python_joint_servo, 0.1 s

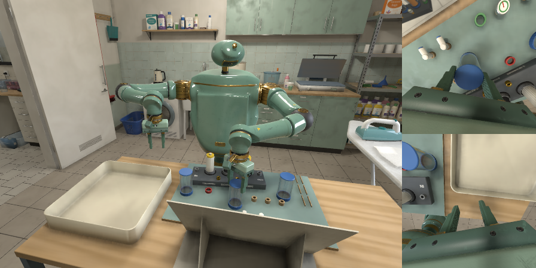R joints 101 61 -92 121 128 -110 76, 407 -265 1046, 2 0 -100, 34 -94 1, 45. L joints 89 24 -89 83 116 -105 52, 528 112 970, 1 0 -100, -64 -77 -1, 57. Torso joints 355. Base. Camera 1211 116 1479, -90 -19 -40, -21 98 0
right.servo_j([1.757, 1.061, -1.597, 2.113, 2.235, -1.925, 1.326])
right.gripper.move(0.045)
left.servo_j([1.548, 0.421, -1.556, 1.444, 2.031, -1.836, 0.910])
left.gripper.move(0.057)
torso.move(0.355)
base.move(0.000, 0.000, 0.000)

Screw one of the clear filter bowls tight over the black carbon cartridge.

right.servo_j([1.757, 1.062, -1.597, 2.114, 2.235, -1.925, 1.326])
left.servo_j([1.590, 0.426, -1.557, 1.462, 2.081, -1.866, 0.946])
left.gripper.move(0.052)
